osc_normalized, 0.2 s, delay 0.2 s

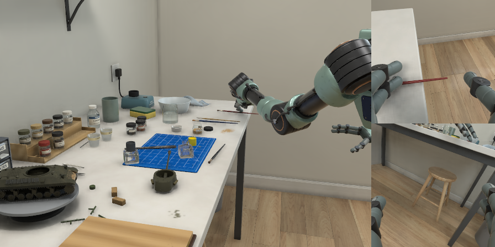R 498 -357 657, 36 92 -15, 90 -30 33, 126, tips 0 -75 146, 12 74 147, -12 74 147. L 739 -52 773, 45 -67 -59, -84 -54 -3, 84, tips 0 51 145, 12 -50 146, -12 -51 146. Camera -452 976 1162, 83 -48 -28, -50 -86 0

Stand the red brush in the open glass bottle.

[0.000, 0.000, 0.000, 0.000, 0.000, 0.000, -1.00, 0.000, 0.000, 0.000, 0.000, 0.000, 0.000, 0.000, 0.000, 0.000, -0.023, -0.014, 0.070, 0.023, -0.022, -0.045, 0.03, 0.000, -0.062, -0.044, 0.000, 0.063, -0.059, 0.000, 0.062, -0.053]
